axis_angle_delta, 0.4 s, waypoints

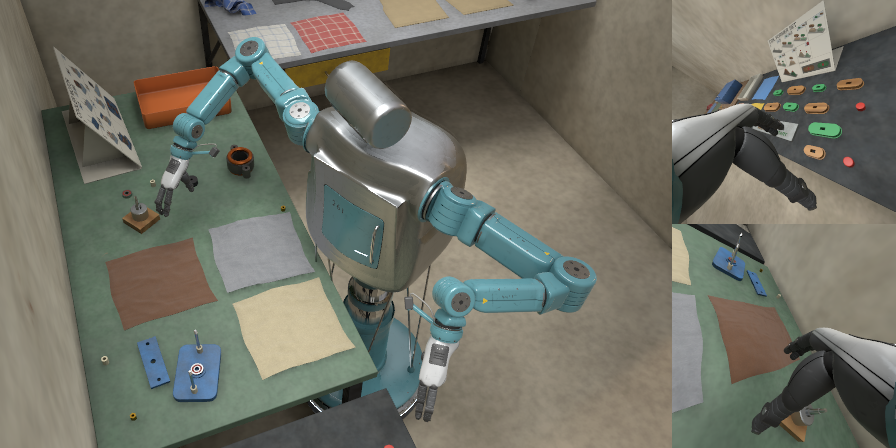R 312 -503 143, 0 0 -100, 99 17 0, 96, tips 15 -12 123, 21 106 124, 4 107 125. L 400 430 282, 0 0 -100, -88 -47 0, 96, tips 15 12 123, 21 -106 124, 4 -106 125. Base. Camera 1059 698 1512, -53 -43 -73, -66 75 3

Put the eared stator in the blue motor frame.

right position: 0.0 0.0 0.0; thumb: 0.0 0.0 0.0; index: 0.0 0.0 0.1; middle: 0.0 0.0 0.0
left position: 0.0 0.0 0.0
base: 0.0 0.0 -12.5
